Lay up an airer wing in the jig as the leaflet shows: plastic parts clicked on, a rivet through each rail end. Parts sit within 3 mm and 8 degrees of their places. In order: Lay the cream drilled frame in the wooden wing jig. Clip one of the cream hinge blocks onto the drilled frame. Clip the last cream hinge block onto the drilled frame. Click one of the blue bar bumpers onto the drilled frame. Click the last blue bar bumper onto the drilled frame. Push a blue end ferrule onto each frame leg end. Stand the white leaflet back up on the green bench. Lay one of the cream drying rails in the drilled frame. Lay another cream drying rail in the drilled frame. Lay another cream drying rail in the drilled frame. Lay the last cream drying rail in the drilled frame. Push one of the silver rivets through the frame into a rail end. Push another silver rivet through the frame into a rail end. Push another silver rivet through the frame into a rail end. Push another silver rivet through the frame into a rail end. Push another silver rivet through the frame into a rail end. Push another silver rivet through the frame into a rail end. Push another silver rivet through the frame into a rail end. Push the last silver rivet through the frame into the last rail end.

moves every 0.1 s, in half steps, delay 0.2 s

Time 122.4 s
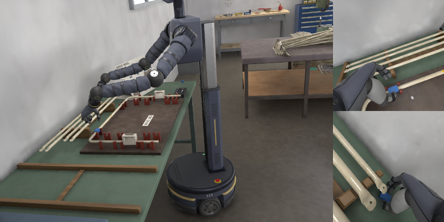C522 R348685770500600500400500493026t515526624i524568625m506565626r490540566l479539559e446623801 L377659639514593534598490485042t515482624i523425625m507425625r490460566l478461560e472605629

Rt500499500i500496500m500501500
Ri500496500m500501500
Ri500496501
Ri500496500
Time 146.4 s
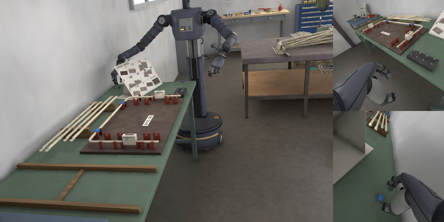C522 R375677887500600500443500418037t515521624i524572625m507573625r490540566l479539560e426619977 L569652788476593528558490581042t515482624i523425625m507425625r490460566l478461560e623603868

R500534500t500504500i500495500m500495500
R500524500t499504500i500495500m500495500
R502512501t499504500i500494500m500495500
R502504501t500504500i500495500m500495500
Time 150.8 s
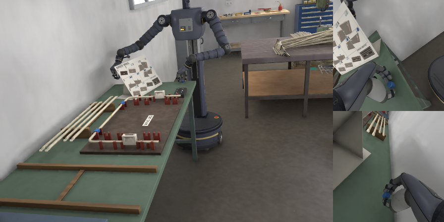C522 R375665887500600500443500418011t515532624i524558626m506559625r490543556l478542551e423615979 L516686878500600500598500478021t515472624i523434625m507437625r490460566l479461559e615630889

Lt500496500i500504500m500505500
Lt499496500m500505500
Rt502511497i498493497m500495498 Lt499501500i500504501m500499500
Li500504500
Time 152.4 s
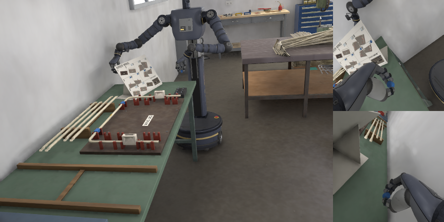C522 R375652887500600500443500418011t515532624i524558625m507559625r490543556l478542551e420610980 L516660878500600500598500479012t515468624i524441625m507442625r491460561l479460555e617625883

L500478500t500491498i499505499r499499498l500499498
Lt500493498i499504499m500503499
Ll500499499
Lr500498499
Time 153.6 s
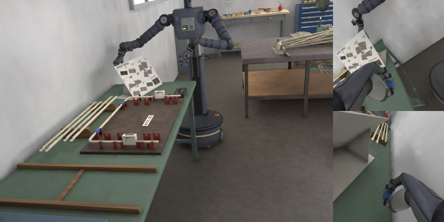C522 R388652894500600500449500414011t515532624i524558625m507559625r490543556l478542551e426610991 L529652895500600500599500485012t515468624i523441625m506442625r490458557l478459551e628622903

B453499522
B466499516
B481500509
R497504494
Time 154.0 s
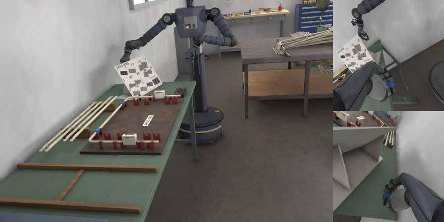C522 R399651902500600500454500411011t515532624i524558625m507559625r490543556l478542551e430611999 L539652913500600499600500492012t515468624i523441625m506442625r490458557l478459551e637622924

B501500502
L497502494 B504500506
B505500511
B506500514
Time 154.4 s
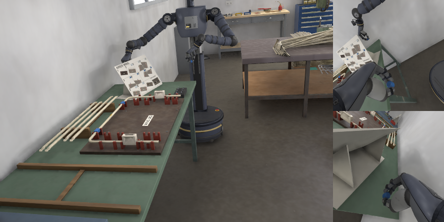C522 R400652902500600500456500410011t515532624i524558625m507559625r490543556l478542551e431610999 L541652914500600500600500493012t515468624i523441625m506442625r490458557l478459551e639622930

B507500516
B507500516
B507500516
B507500515
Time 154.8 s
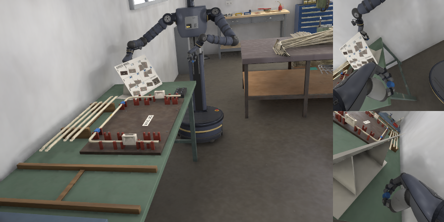C522 R405652893500600500459500409011t515532624i524558625m507559625r490543556l478542551e431610995 L545652911500600500600500497012t515468624i523441625m506442625r490458557l478459551e641622931

Rt501512497 B506500513
B505500511
B503500507
B502500504
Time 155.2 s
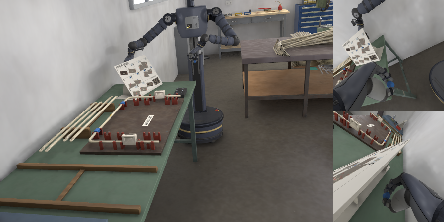C522 R409652884500600500463500407011t515532624i524558625m507559625r490543556l478542551e431610986 L548652908500600500600500501012t515468624i523441625m506442625r490458557l478459551e644622932

hold
hold
B500500501
L500500500
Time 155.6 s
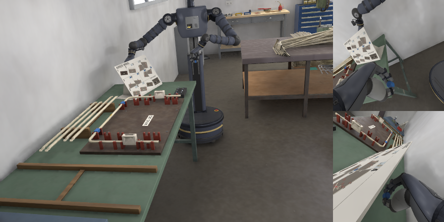C522 R410652882500600500464500407011t515532624i524558625m507559625r490543556l478542551e431610983 L549652907500600500600500503012t515468624i523441625m506442625r490458557l478459551e645622932

B501500502
B502500503
B502500504
B502500505
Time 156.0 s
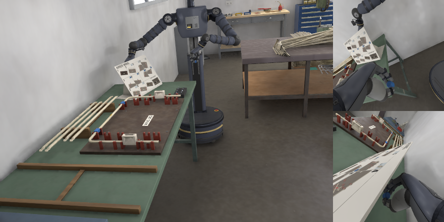C522 R411652881500600500465500406011t515532624i524558625m507559625r490543556l478542551e431610983 L549652907500600500600500503012t515468624i523441625m506442625r490458557l478459551e646622932

B502500505
B502500506
B502500506
B503500506
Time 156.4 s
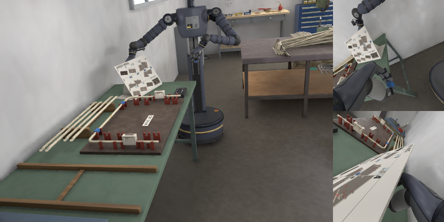C522 R413652878500600500466500406011t515532624i524558625m507559625r490543556l478542551e432610980 L551652906500600500600500504012t515468624i523441625m506442625r490458557l478459551e646622933

B503500506
B503500507
B503500508
B504500508
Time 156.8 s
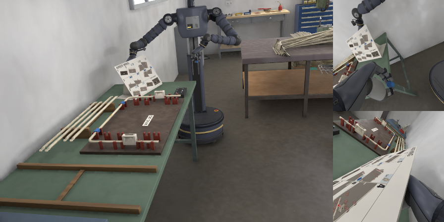C522 R415652874500600500468500405011t515532624i524558625m507559625r490543556l478542551e432610976 L553652904500600500600500506012t515468624i523441625m506442625r490458557l478459551e648622933

B504500508
B504500509
B504500509
B504500509
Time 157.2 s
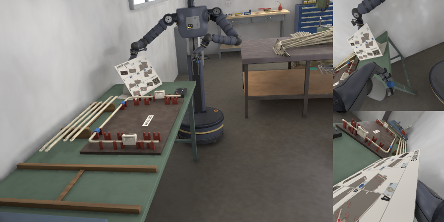C522 R418652869500600500470500405011t515532624i524558625m507559625r490543556l478542551e432610972 L555652903500600500600500509012t515468624i523441625m506442625r490458557l478459551e649622934

B504500509
B504500509
B504500509
B504500509
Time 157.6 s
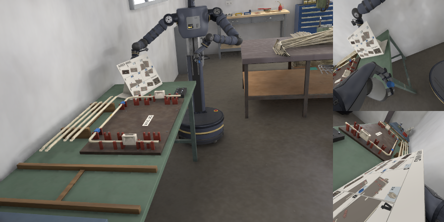C522 R422652863500600500473500404011t515532624i524558625m507559625r490543556l478542551e433610966 L558652901500600500599500512012t515468624i523441625m506442625r490458557l478459551e651622935

B504500509
B504500509
B504500509
B503500509
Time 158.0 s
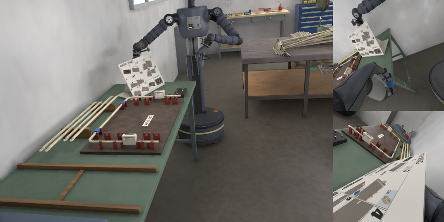C522 R425652859500600500475500403011t515532624i524558625m507559625r490543556l478542551e434610963 L560652900500600500599500514012t515468624i523441625m506442625r490458557l478459551e653622935

B503500509
B504500509
B504500508
B503500508
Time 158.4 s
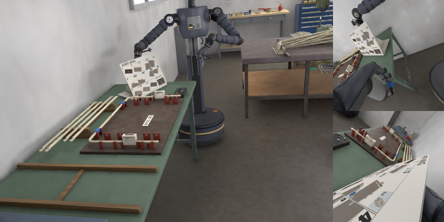C522 R429652853500600500478500402011t515532624i524558625m507559625r490543556l478542551e435610956 L563652898500600500599500517012t515468624i523441625m506442625r490458557l478459551e655622937

B503500507
B503500507
B503500506
B503500506
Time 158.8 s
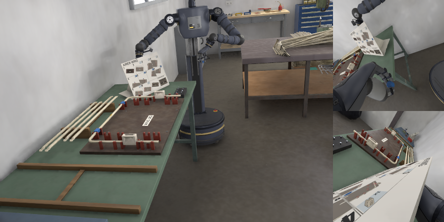C522 R432652849500600500480500402011t515532624i524558625m507559625r490543556l478542551e436610953 L565652897500600500598500519012t515468624i523441625m506442625r490458557l478459551e656622937

Ri499494498 B503500506
B502500506
B502500505
B502500504
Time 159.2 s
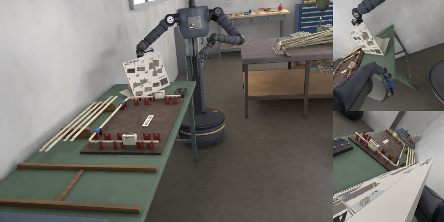C522 R435652846500600500482500402011t515532624i524558625m507559625r490543556l478542551e437610950 L567652896500600500598500521012t515468624i523441625m506442625r490458557l478459551e657622938

B502500503
B501500503
B501500503
hold
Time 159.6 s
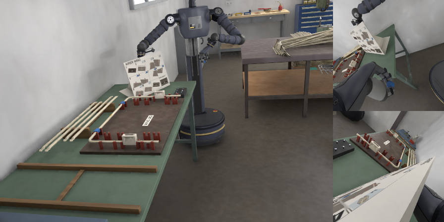C522 R437652843500600500483500401011t515532624i524558625m507559625r490543556l478542551e438610947 L568652895500600500598500522012t515468624i523441625m506442625r490458557l478459551e658622938

hold
hold
B501500501
B502500503
B503500506
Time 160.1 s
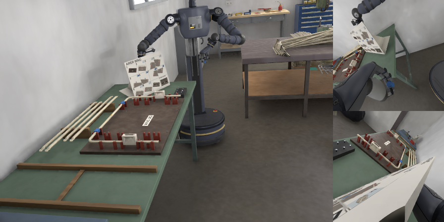C522 R437652843500600500483500401011t515532624i524558625m507559625r490543556l478542551e438610946 L568652895500600500598500522012t515468624i523441625m506442625r490458557l478459551e658622938

B503500509
B504500511
B506500513
B507500515
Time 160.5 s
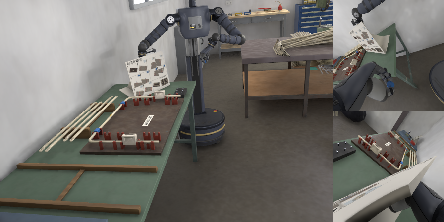C522 R440652840500600500485500401011t515532624i524558625m507559625r490543556l478542551e439610944 L570652894500600500597500524012t515468624i523441625m506442625r490458557l478459551e659622939

B507500517
B507500517
B508500517
B508500517
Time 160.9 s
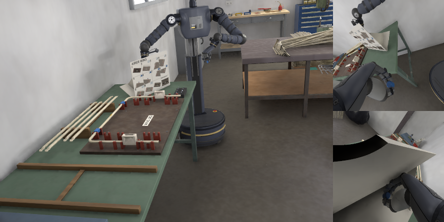C522 R447652832500600500489500401011t515532624i524558625m507559625r490543556l478542551e441610936 L574652892500600500596500528012t515468624i523441625m506442625r490458557l478459551e661622941

B507500516
B506500515
B506500513
B505500511
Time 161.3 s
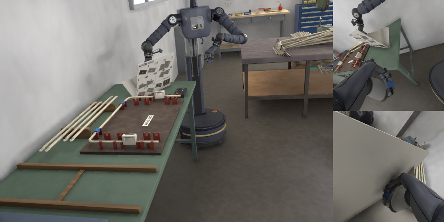C522 R455652824500600500494500400011t515532624i524558625m507559625r490543556l478542551e445610927 L580652890500600500595500533012t515468624i523441625m506442625r490458557l478459551e664622943

B504500509
B503500507
hold
B501500502
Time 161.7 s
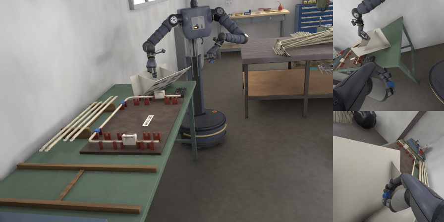C522 R462652818500600500498500400011t515532624i524558625m507559625r490543556l478542551e447610921 L584652889500600500593500536012t515468624i523441625m506442625r490458557l478459551e666622944

B502500505
B505500511
B508500518
B511500526
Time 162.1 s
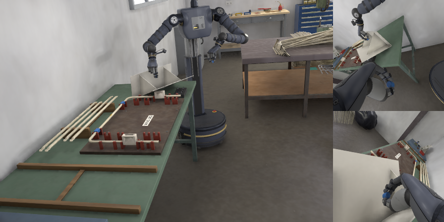C522 R464652816500600500499500400011t515532624i524558625m507559625r490543556l478542551e449610917 L585652888500600500593500537012t515468624i523441625m506442625r490458557l478459551e667622945

R503500497 B514500533
R504500499 L502500500 B517501539
B519501544
R504500499 B522501549
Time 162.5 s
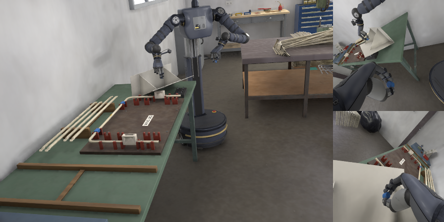C522 R480652804500600500507500400011t515532624i524558625m507559625r490543556l478542551e457610902 L594652886500600500589500545012t515468624i523441625m506442625r490458557l478459551e672622950

B524501554
L502500500 B526501560
B529502565
L502500502 B531502570
